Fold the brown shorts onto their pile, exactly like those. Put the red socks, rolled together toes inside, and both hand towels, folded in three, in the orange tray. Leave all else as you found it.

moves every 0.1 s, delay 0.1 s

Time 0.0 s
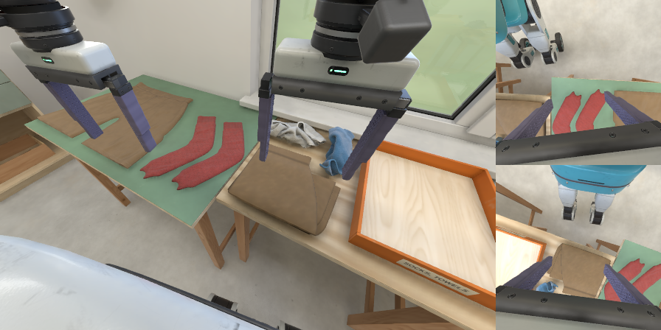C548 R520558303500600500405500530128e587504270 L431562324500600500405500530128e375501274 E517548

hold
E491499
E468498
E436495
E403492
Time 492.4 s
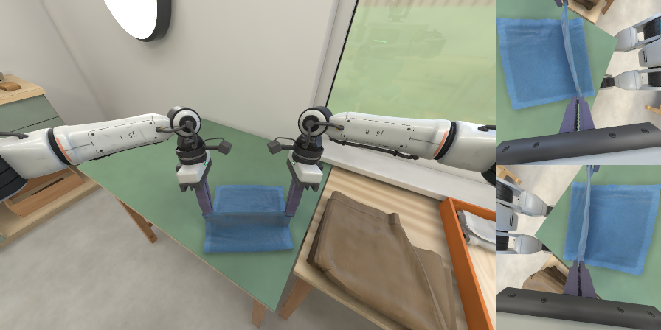C541 R526611322489597477500523597003e594536293 L468610322511597477500477403005e399541293 E500541

R500486474502500501500 L500486475503500499500
R500490470503501501500 L500490471503499499500e481493489
R501494469504500501500 L500494469503500499500e483493489
R500497472503500501500 L500497472503500499500
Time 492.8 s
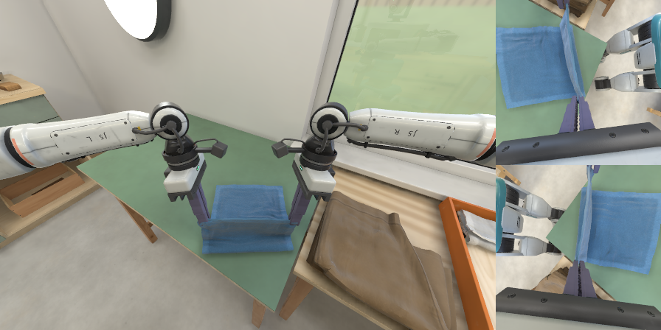C541 R526605310487598482501518598003e602533287 L468605311513598482500482402005e392538289 E500541

R500498476502500501500 L500499476502500499500
R500499481501500501500 L500499481502500499500
R500500486501500500500 L500499485
R500500493501500500500 L500500492
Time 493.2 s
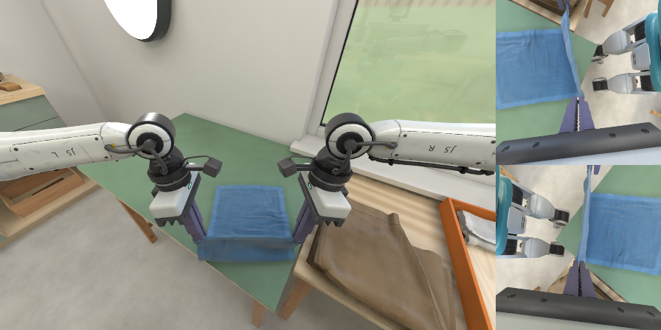C541 R526605301486598486500515599003e606533285 L468605301514598486500486401005e388538286 E500541

R500500498
hold
hold
hold
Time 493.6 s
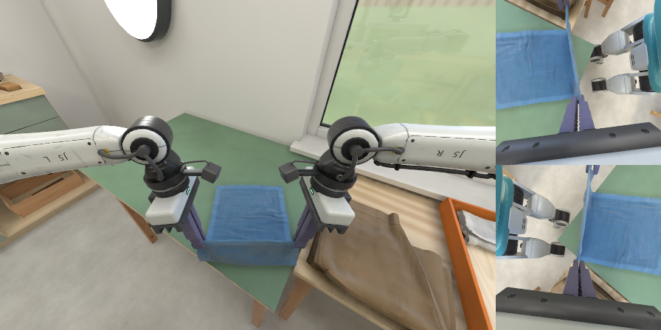C541 R526605299486598486500514599003e607533284 L469605299514598486500486401005e387538285 E500541

hold
hold
hold
hold
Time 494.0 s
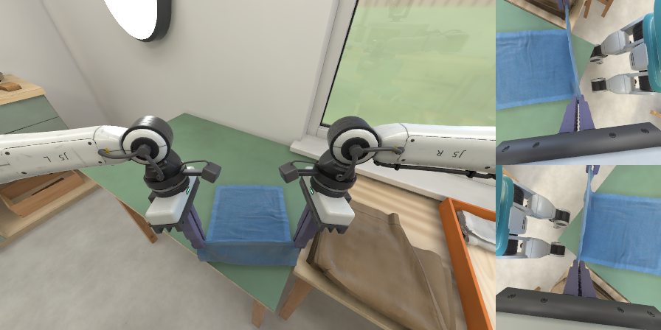C541 R526605299486598486500514599003e607533284 L469605299514598486500486401005e387539286 E500541

hold
R500500505499500500500 L500500505499500500500
R500500511497500501500 L500500511497500499500
R500501517495500502500 L499500516495499499500
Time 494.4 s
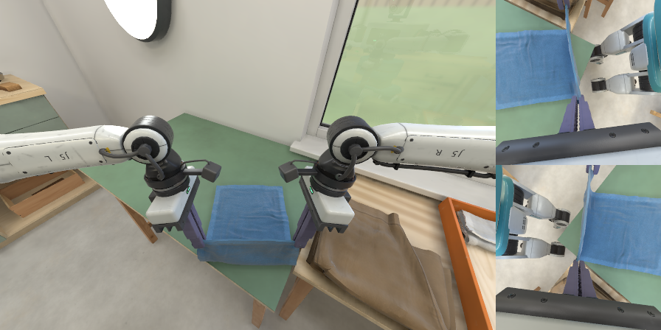C541 R526605301486598485500515599003e606533285 L469605301514598485500485401005e388539286 E500541

R500501520493500502500 L499501520493499498500
R500503524492501501500 L500503525492500498500
R500505528492501502500 L500505528492500498500
R501511528491500502500 L500511527492499498500
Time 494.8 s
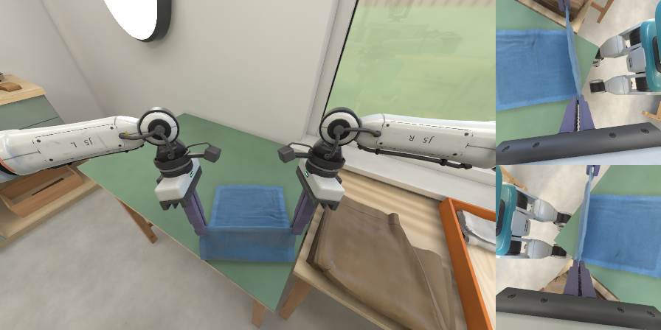C541 R526605309483596476500525597003e602535288 L468605309517596476500475403005e392541289 E500541

R501518526492500502500 L500518526492499498500
R500522524492501501500 L500522525492499499500
R500523523492501501500 L500523523492499499500
R500524521493501500500 L499524520493500499500
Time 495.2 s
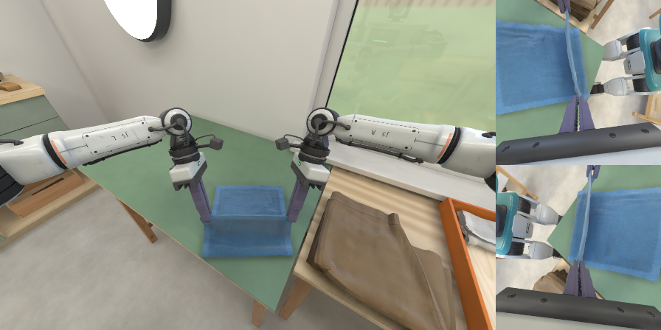C541 R526612321480591463500538593002e593542294 L468612321520591463500462407005e401546294 E500541

R500525518495501500500 L499525518495500500500
R500523515496500500500 L500523516496500501500
R501520512497500500500 L500520513496500501500
R501516508497500499500 L499516509
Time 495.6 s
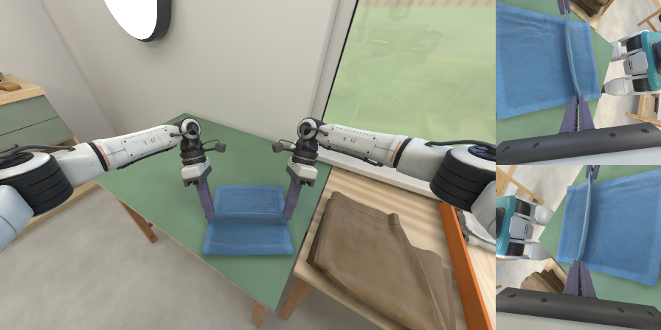C541 R526624329479586453500548588002e578551299 L469624329520586453499452412005e417554299 E500541

R500512505498500499500 L499512505499499500500
R500506502 L499506503
R501502501500500500500 L500502501
hold
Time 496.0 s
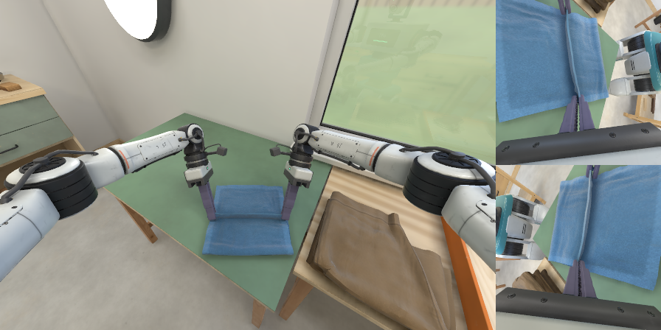C541 R526628331480585451500550587002e574553299 L468628331521585451500450413005e420555299 E500541

hold
hold
hold
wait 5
L500500500499500500500
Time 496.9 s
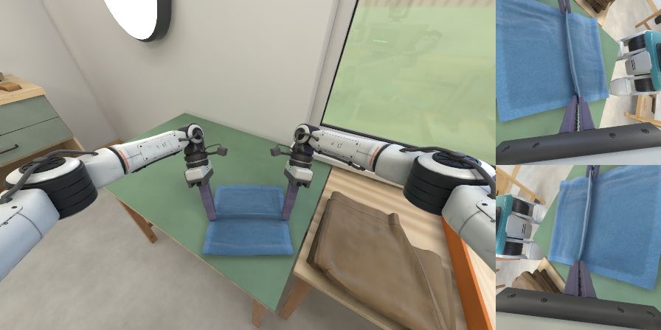C541 R526628331479585452500550587002e574553299 L468628331521585452500451413005e419555299 E500541

hold
hold
hold
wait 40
R500499501499500500510 L500500500500500500503
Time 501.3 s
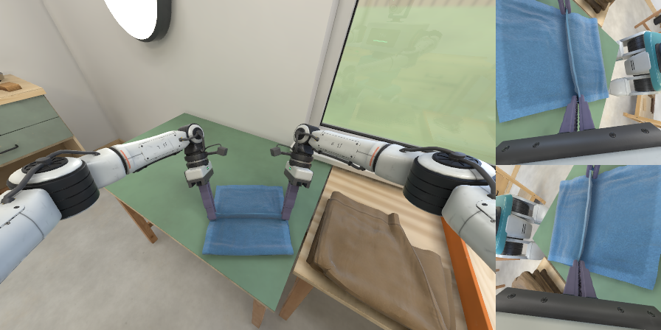C541 R526628331479585452500550587002e574553299 L468628331521585451500450413005e420555299 E500541

R500499501499500500506 L500500501
R500500501500500500511 L500500502500500500508
R500500502 L500500503
R500500504500500500511 L500500503500501500515
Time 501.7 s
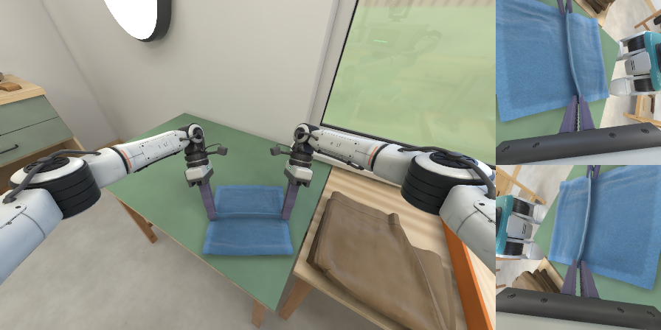C541 R526628332479585451500550587012e573553300 L468628332521585451500450413013e421555299 E500541

R499499504 L500499503
R500499504500500500505 L501499504501500500504
R500498505502500500500 L501498505502500500500
R500497506504500500504 L500497506503500500505
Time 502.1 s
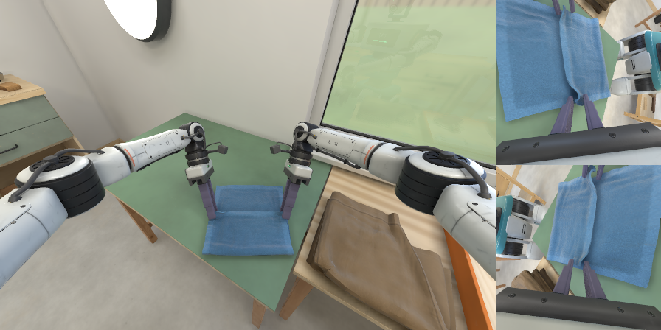C541 R526628334479585452500549587024e571553300 L468628334520585452500451413024e423555300 E500541

R500496507505500500500 L500496507504500500500
R500495508505500500504 L500495509505500500503
R500494509505500499500 L500494509505500500500
R500494511506500499500 L500494511507500501503
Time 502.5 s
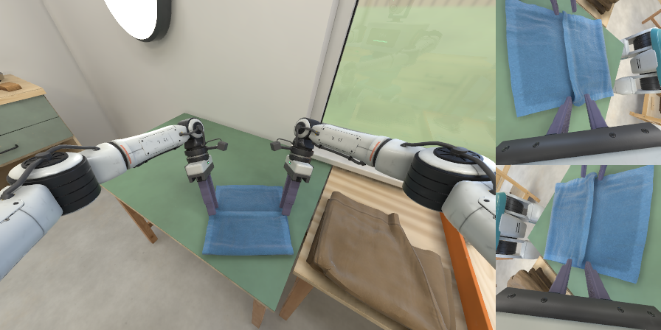C541 R526626337479588458500543590032e573551300 L468626337520588457499456410032e421553300 E500541

R500492513508500498500 L500492513508500502500
R500490515509499498505 L500490515509501502500
R500490517509499498500 L500490517510501503500
R500491518510500498500 L501491518510501503504
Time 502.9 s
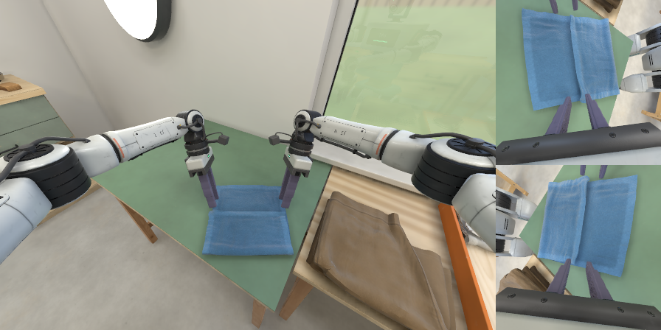C541 R526622343482593469500532595037e575547300 L468622343517593469500468405035e419550300 E500541

R501492518510499497500 L501492518509501502500
R501494518509499497503 L501495518509500502500
R499499518507500497500 L500498518507500503500
R500502520506500497500 L500502519506501503500
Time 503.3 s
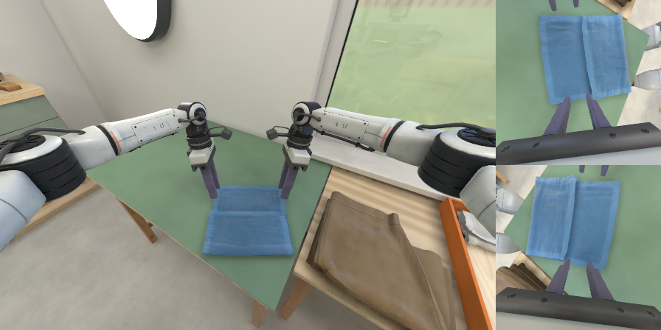C541 R526619351487597482500518598040e575543300 L469619351513597482500482402039e419546300 E500541

R500505521505499498500 L501505521505501503500
R500507521504499498500 L500507521505500503503
R500509520504500497500 L501509520505500503500
R500509518505500496500 L500510518505500503500
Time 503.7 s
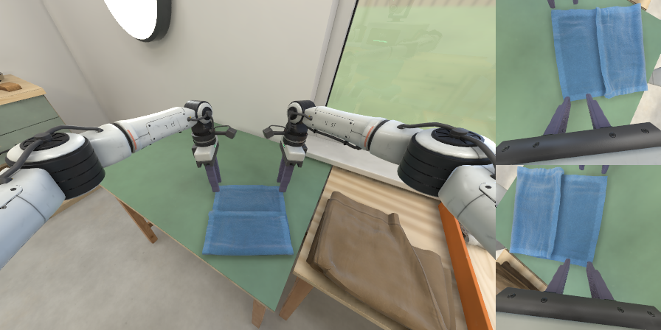C541 R526622361491599489500511599040e566544302 L469622361508599490500490400039e428546302 E500541

R500510514505500497500 L500510514504500503500
R500510509504500498500 L500509510504501502500
R500509505 L501509506
R499508503501500499500 L500509503
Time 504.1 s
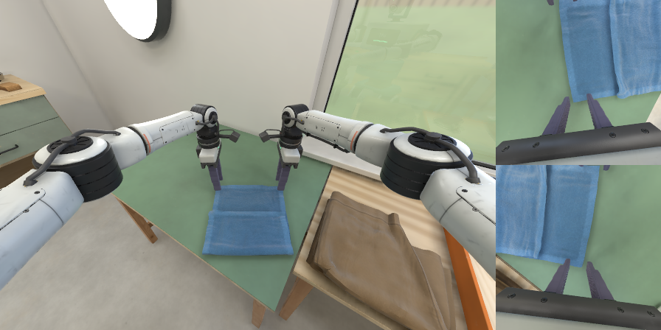C541 R526626365494600494501506600040e562546302 L469626366505600495499495400042e433548302 E500541

R499509502 L500509501
R501509501501500500500 L500509500
R501508500 L500508501
R500506501 L500506501
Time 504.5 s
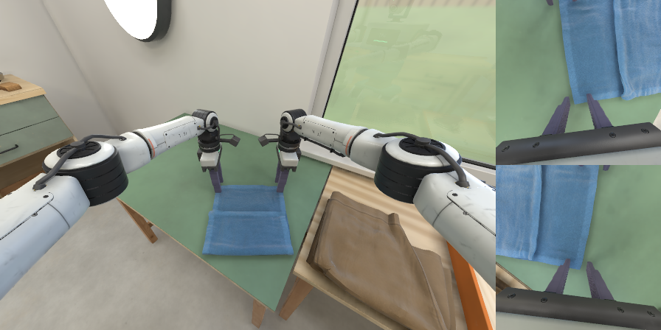C541 R526630366495600495500505600040e560548302 L469630366505600495499495400042e435550302 E500541

R499505501 L500504500
R500503500 L500503500
hold
hold
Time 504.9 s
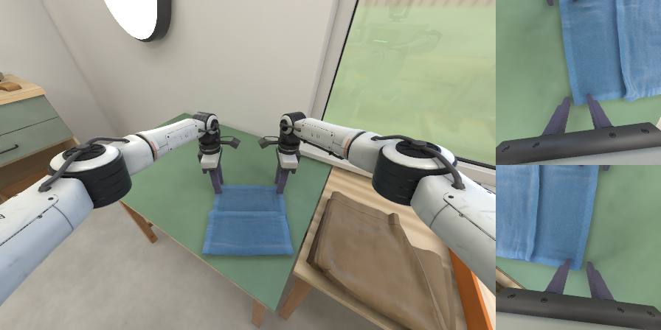C541 R526631366495600496500504600040e560549302 L469631366505600495499495400042e436551302 E500541

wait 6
R500501500
R500502500 L500501500
R499502500 L500502499
R499502500 L500502499
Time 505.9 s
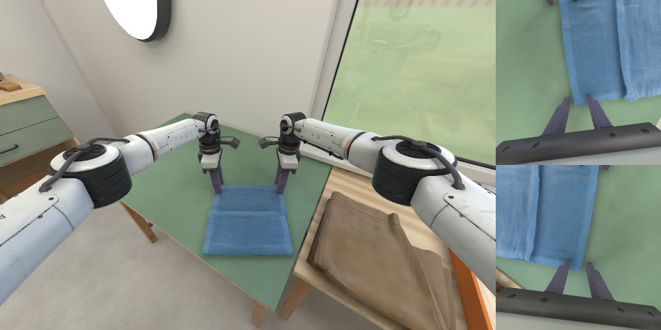C541 R526632366495600496501504600040e559549302 L469632366505600495499495400042e436551302 E500541

L500502500
R500501500
R500502500500500500497 L500502500500500501497
L500502500
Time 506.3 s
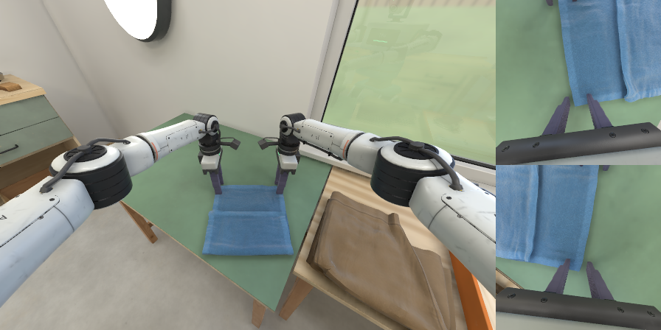C541 R526632366495600496501504600040e559550302 L469632366505600495499495400042e436551302 E500541

R500501499500500500493
R500501498 L500501499500499500493
R500501499500500500497 L500501498500499499492
R500502499 L500502498
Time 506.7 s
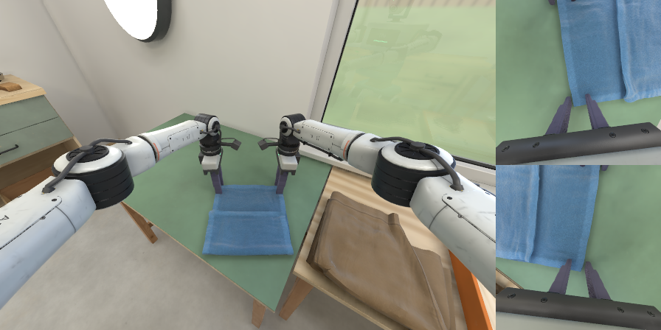C541 R526632366495600496500505600033e560550302 L469633366504600495500495400035e436551302 E500541

R500502498500500500496 L500502498500500500497
R500502498 L500502498
R500503498500500500497 L500503498500500500496
L500503498
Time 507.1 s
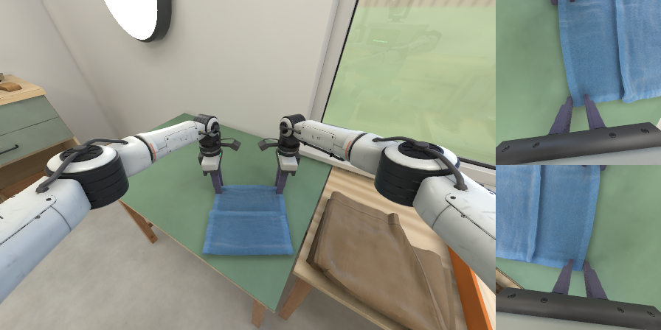C541 R526633365495600495500505600023e561549302 L469633365505600495500495400024e434551302 E500541

R500503498500500500497 L500503498500500500497
L500503498
R500503498500500500497 L500504498500500500496
R500502497 L500504497
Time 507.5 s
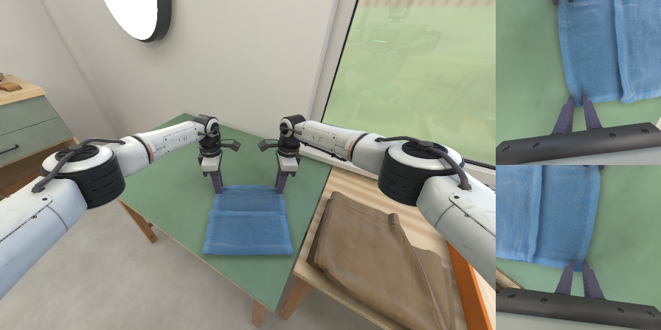C541 R526633364495600496500504600017e562549302 L469633364505600495500495400017e432551302 E500541

R501503498499500500496 L500504497500500500497
R501503498
R500503498500500500493 L500504498500500500493
R501503498500500500494 L500504497500500500493
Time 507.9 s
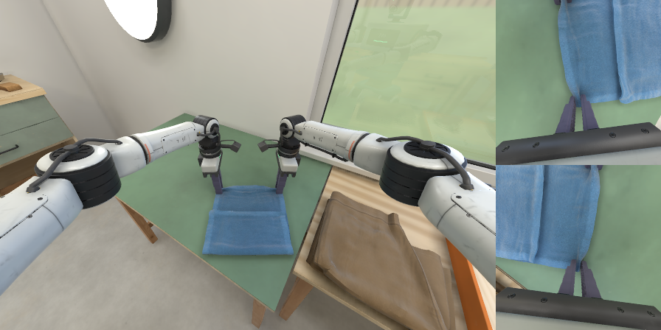C541 R526633364495600495500505600013e563549302 L469633364505600496500496400014e431551302 E500541

R501503498 L500504497
R501503497 L500504495
R500504497
hold
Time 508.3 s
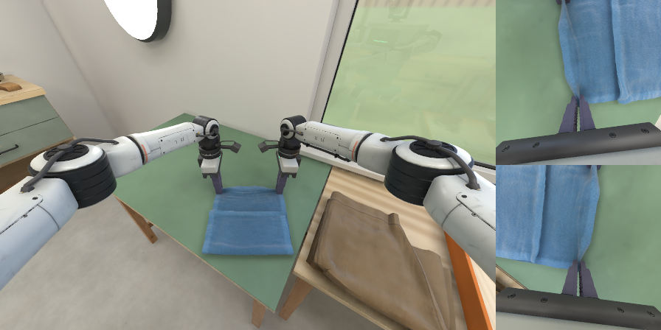C541 R526633363495600495500505600005e565549302 L469633362505600496500496400006e429551302 E500541

R500503498
hold
hold
hold
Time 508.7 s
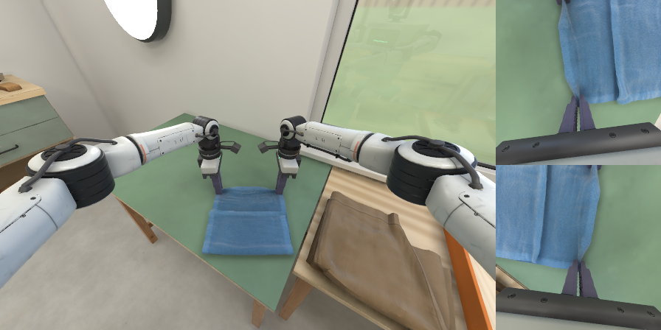C541 R526633362495600495500505600005e565549302 L469633362505600496500496400006e429551302 E500541

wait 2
R501499499501500500500 L499499498
R501494498 L499495497500501500500
R501488498502500500500 L499489497502501500490
R500483497504500501500 L499483496504500499500
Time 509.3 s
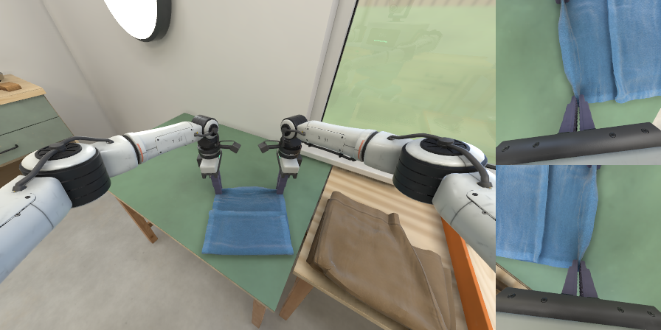C541 R526630361495600497500503600006e569546301 L469630361505600497499497400006e425549301 E500541

R501480495506500501500 L499479494505500498500
R501478492508500502500 L499477491507500498500
R500478487509500502500 L499477488508500498500
R500479484509500502500 L499480485509500498500
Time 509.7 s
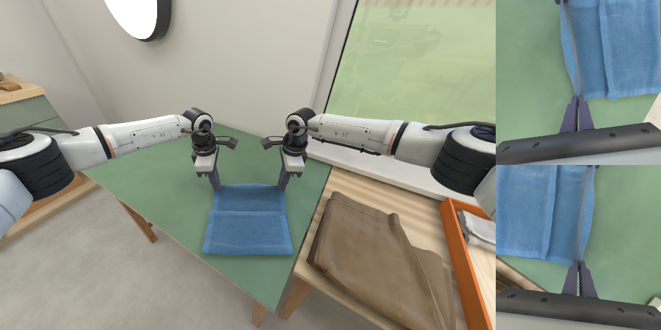C541 R527621357493599509500491600005e582539298 L469620357507599508499508400004e412543299 E500541

R500483482508500502500 L499483482509500498500
R500486481508500503500 L500485480508501498500
R499488478508499503500 L500488478508501498500
R499489475508499502500 L499489476508501497500
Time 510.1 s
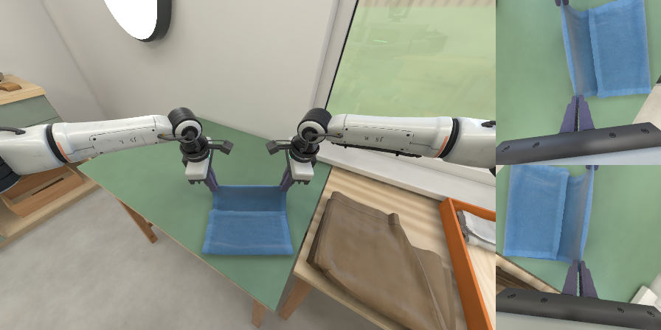C541 R526614350489597521501479598005e592535294 L469614350510597520499520402004e402540295 E500541

R499492474508499502500 L498492474508501497500
R500495474508499502500 L499494474509501498500
R500499475508499502500 L499499475509501498500
R500503476508499503500 L499503476508501497500
